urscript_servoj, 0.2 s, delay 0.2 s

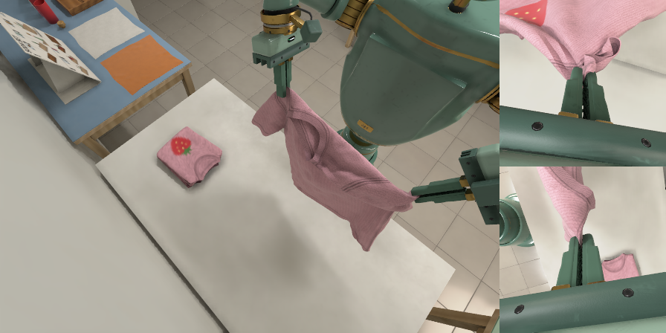R joints 123 38 -84 87 -101 114 -70, 480 -148 541, 16 32 -94, 99 -5 15, 3. L joints 118 58 -82 107 -95 87 -164, 473 185 518, 38 -50 -78, 32 86 -40, 4. Torso joints 400. Base. Camera 786 67 948, -28 -31 -91, -71 71 -2
servoj([2.1517, 0.6662, -1.4742, 1.5250, -1.7682, 1.9841, -1.2231]) # right
rq_move(249) # right
servoj([2.0611, 1.0051, -1.4331, 1.8747, -1.6546, 1.5170, -2.8592]) # left
rq_move(247) # left
set_torso([0.400])
set_base([0.000, 0.000, 0.0000])

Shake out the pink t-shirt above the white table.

servoj([2.2193, 0.6221, -1.5185, 1.4768, -1.8025, 2.0486, -1.2691]) # right
rq_move(247) # right
servoj([2.0255, 1.0313, -1.4359, 1.8790, -1.6480, 1.4878, -2.8658]) # left
rq_move(254) # left
set_base([0.000, 0.000, -0.0003])
